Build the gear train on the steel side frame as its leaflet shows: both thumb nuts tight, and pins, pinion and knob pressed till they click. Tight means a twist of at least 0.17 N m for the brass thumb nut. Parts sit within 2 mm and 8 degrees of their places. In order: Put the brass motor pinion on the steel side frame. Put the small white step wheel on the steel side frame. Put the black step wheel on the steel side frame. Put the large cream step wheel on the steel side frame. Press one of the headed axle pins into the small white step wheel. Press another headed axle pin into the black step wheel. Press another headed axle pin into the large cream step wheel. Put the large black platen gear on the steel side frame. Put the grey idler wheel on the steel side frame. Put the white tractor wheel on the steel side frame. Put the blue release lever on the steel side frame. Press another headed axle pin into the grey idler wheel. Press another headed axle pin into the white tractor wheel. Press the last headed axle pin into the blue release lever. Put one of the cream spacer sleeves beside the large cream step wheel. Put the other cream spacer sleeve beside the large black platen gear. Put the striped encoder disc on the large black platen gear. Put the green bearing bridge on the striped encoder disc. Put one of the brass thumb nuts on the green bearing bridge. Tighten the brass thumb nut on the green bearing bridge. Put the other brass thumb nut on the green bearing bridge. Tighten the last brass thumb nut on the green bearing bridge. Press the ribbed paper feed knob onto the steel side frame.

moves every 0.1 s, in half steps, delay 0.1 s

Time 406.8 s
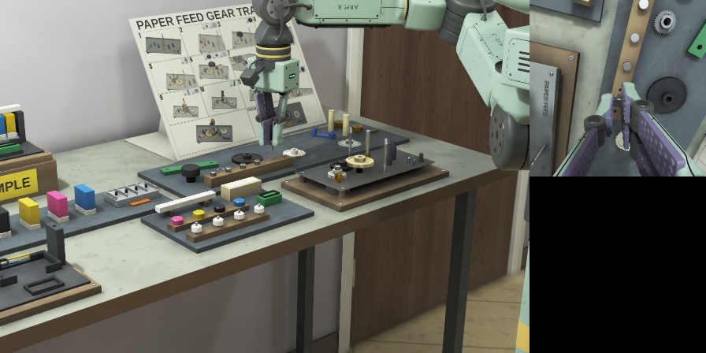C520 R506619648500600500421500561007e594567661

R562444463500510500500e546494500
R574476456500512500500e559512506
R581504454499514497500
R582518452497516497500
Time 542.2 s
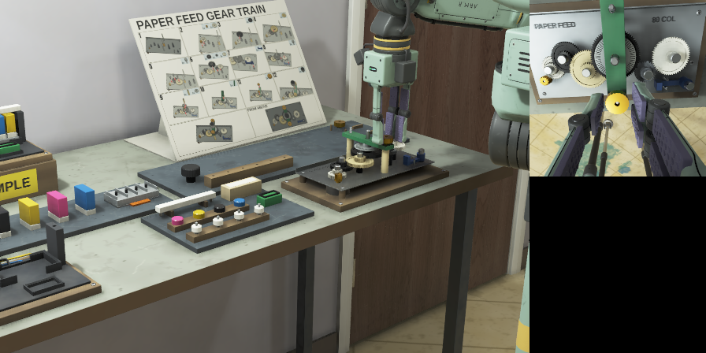C520 R556615632500600500574500567031e642572654

R500500500500388500500e500498500
R500500500500390500500e500498500
R500500500499388502500e502504501
R500500500499388502500e505498497
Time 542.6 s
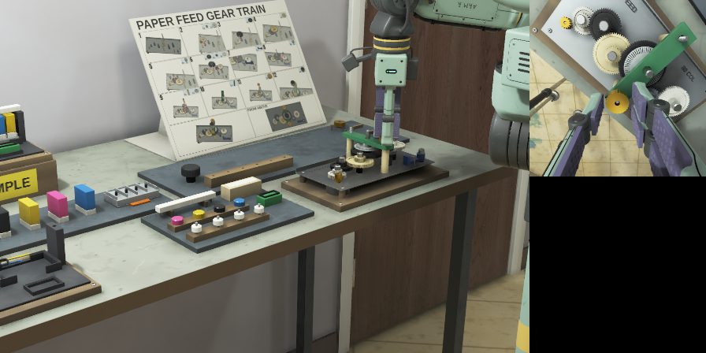C520 R556614632500600500500500600031e642572655

R500500500500388500500e503492497
R500500500500388500500e498498499
R500500500500390500500e497502501
R500500500500388500500e500498500
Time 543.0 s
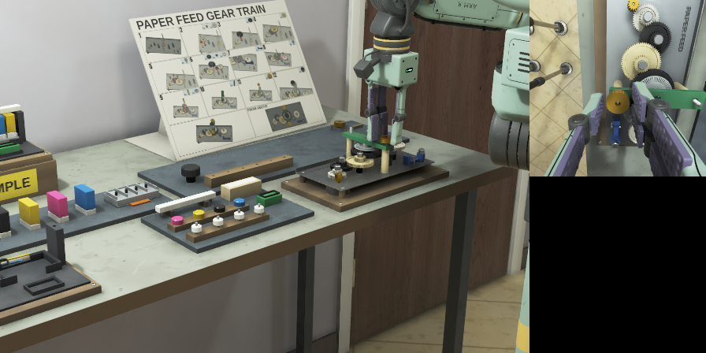C520 R556615632500600500426500567031e642572654

R500500500500388500500e499506504
R500500500500388500500e499508504
R500500500500388500500e500500500
R500498500500388500500e503492497
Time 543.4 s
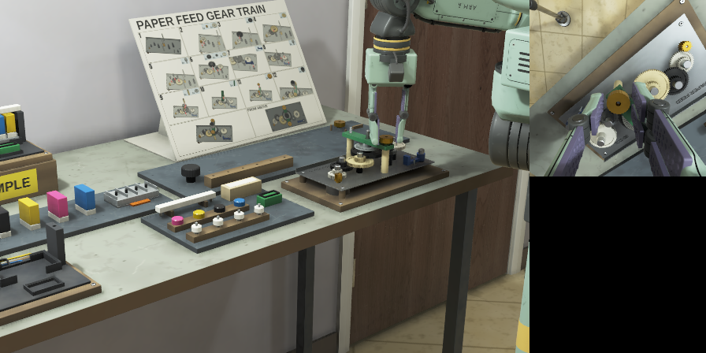C520 R556615632500600500401500490031e641573655

R500500500500392500500e503496499
R500500500500390500500e497502501
R500500500500392500500e503494497
R500500500500414500500e500500500
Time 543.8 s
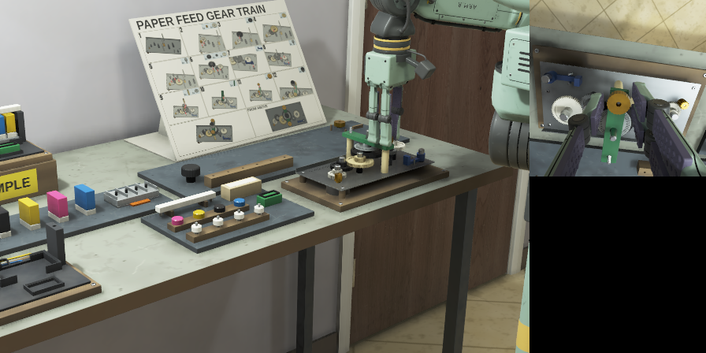C520 R556614632500600500433500426031e642573655

R500500500500436500469
R498500499500464500500
R500500500500490500500
R500500500500522500500
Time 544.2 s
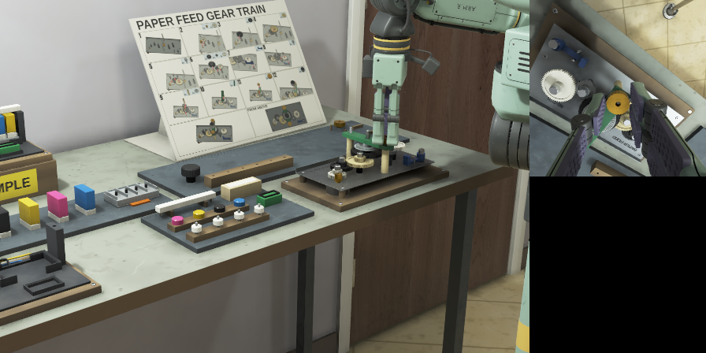C520 R556614632500600500476500403024e641575656

R500500500500550500500
R500500500500578500500e519450472
R500500500500598500500
R500500500500610500500e512460476
